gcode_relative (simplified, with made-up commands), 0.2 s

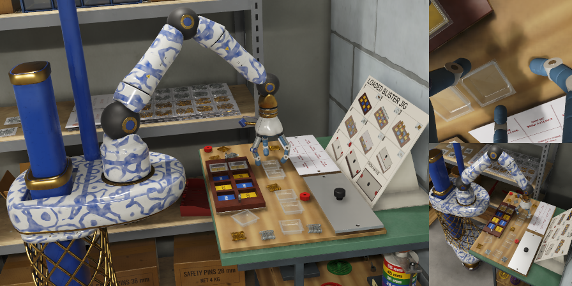R 515 119 40, -1 -1 -100, 87 49 -1, 78, tips 0 -47 147, 40 23 147, -40 24 146. Base. Camera 195 -1430 766, 8 92 -39, 99 -12 -6

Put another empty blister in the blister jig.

G91 G1 X0.1 Y0.0 Z-5.4 A0.0 B0.0 C0.0 S71.7
M100 (thumb) 0.0 4.2 0.0
M100 (index) -4.0 -1.9 0.0
M100 (middle) 3.4 -2.6 0.0
